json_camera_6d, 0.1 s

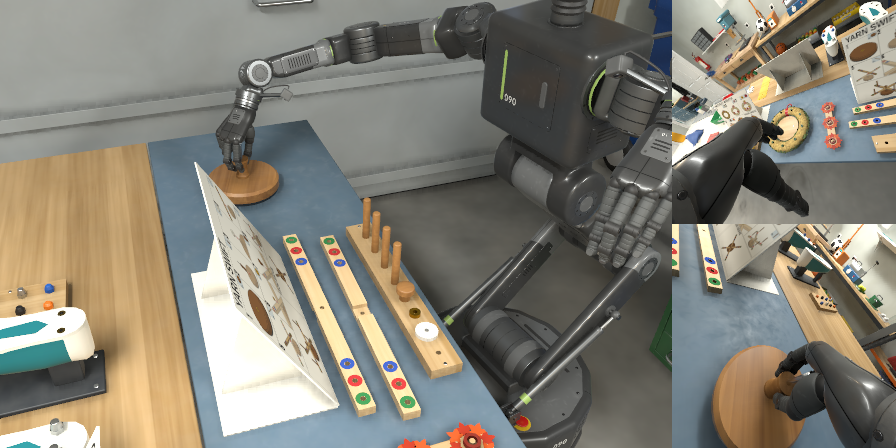R -233 -150 1567, 0 82 58, -48 51 -72, 21, tips 12 29 124, 24 63 125, 6 66 125, -10 41 61, -21 40 56. L 361 7 804, -1 82 58, 70 -41 59, 96, tips 15 12 123, 21 -106 124, 4 -106 125, -13 -107 122, -28 -104 102. Base. Camera 852, 0 -82 -58
{"right": {"position": [-0.233, -0.150, 1.567], "rotation": [0.879, 0.275, -0.389, -0.476, 0.509, -0.717], "gripper": 0.021, "thumb": [0.012, 0.029, 0.124], "index": [0.024, 0.063, 0.125], "middle": [0.006, 0.066, 0.125], "ring": [-0.010, 0.041, 0.061], "little": [-0.021, 0.040, 0.056]}, "left": {"position": [0.361, 0.007, 0.804], "rotation": [-0.713, -0.408, 0.570, 0.701, -0.406, 0.586], "gripper": 0.096, "thumb": [0.015, 0.012, 0.123], "index": [0.021, -0.106, 0.124], "middle": [0.004, -0.106, 0.125], "ring": [-0.013, -0.107, 0.122], "little": [-0.028, -0.104, 0.102]}, "base": [0.000, 0.000, 0.000]}

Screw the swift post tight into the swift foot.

{"right": {"position": [-0.233, -0.150, 1.566], "rotation": [0.671, 0.426, -0.607, -0.741, 0.387, -0.548], "gripper": 0.006, "thumb": [0.016, 0.038, 0.122], "index": [0.023, 0.059, 0.124], "middle": [0.006, 0.061, 0.123], "ring": [-0.010, 0.041, 0.058], "little": [-0.021, 0.040, 0.054]}, "left": {"position": [0.361, 0.007, 0.803], "rotation": [-0.713, -0.408, 0.570, 0.701, -0.407, 0.586], "gripper": 0.096, "thumb": [0.015, 0.012, 0.123], "index": [0.021, -0.106, 0.124], "middle": [0.004, -0.106, 0.125], "ring": [-0.013, -0.107, 0.122], "little": [-0.028, -0.104, 0.102]}, "base": [0.000, 0.000, 0.000]}
